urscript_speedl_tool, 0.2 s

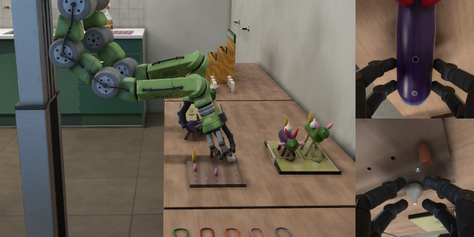R 170 602 1679, 42 89 -18, 39 0 92, 23, tips 18 -19 147, 18 19 147, -18 18 146, -18 -18 147. L 62 591 1964, -7 98 -18, 92 -1 -38, 48, tips 19 31 146, 18 -32 146, -18 -32 146, -18 32 147. Base. Camera 646, 0 27 96, 100 0 0

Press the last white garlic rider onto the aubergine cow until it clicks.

speedl(in_tool([0.000, 0.000, 0.000, 0.00, 0.00, 0.00]), a=5) # right
rq_move(209) # right
set_thumb([0.000, 0.000, 0.000]) # right
set_index([0.000, 0.000, 0.000]) # right
set_middle([0.000, 0.000, 0.000]) # right
set_ring([0.000, 0.000, 0.000]) # right
speedl(in_tool([0.032, -0.002, 0.001, 0.01, -0.10, 0.00]), a=5) # left
rq_move(142) # left
set_thumb([0.000, 0.030, 0.001]) # left
set_index([0.000, -0.030, 0.002]) # left
set_middle([0.000, -0.031, 0.000]) # left
set_ring([0.000, 0.035, 0.000]) # left
set_base([0.000, 0.000, 0.00])
